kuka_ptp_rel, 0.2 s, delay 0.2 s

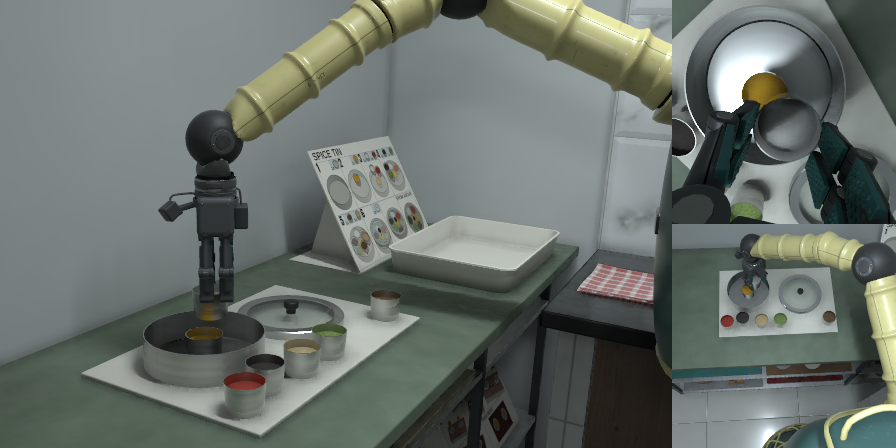R joints 117 -4 39 75 139 56 18, 821 139 125, -2 0 -100, 52 -85 -1, 56. Torso joints 711. Base. Camera 208 1082 498, 39 -89 -23, -91 -41 4

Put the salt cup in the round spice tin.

PTP_REL {A1 -2.51, A2 -1.48, A3 1.36, A4 -4.86, A5 -1.07, A6 2.38, A7 1.63}
GRIP(50.4)
